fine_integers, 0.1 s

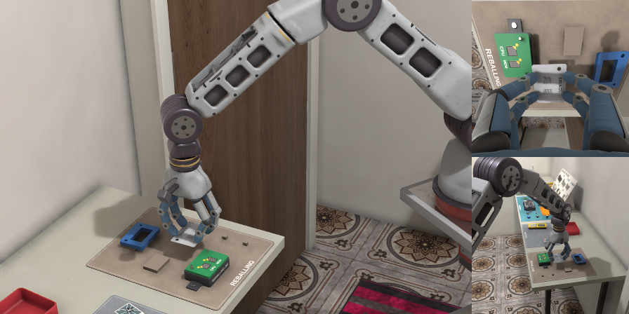R 902 -170 59, 0 1 -100, 57 -82 -1, 38, tips 18 -27 146, 18 28 147, -18 28 146, -18 -29 147. Camera 1392 1053 970, -38 -78 -49, -89 46 -4
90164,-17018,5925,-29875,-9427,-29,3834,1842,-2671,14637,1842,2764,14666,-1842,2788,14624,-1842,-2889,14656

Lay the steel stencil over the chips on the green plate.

90294,-12339,6029,-29956,-9170,59,2333,1842,-2529,14531,1842,2404,14569,-1842,2503,14586,-1842,-2431,14565
